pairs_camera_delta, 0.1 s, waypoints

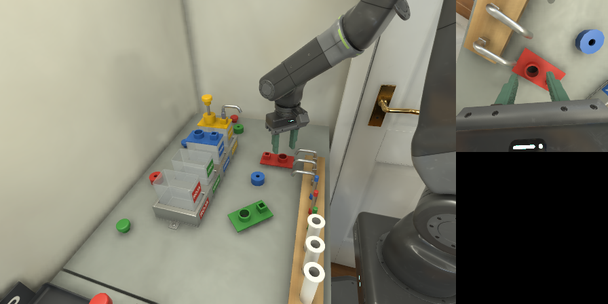R 175 -16 742, 7 79 61, -94 26 -22, 48. Base. Camera 516, -7 -79 -61

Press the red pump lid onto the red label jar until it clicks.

position x=+0 y=+0 z=+0 rotation rx=+0.0 ry=+0.0 rz=-0.1 | base forward=+0 left=+0 turn_left=+0.0
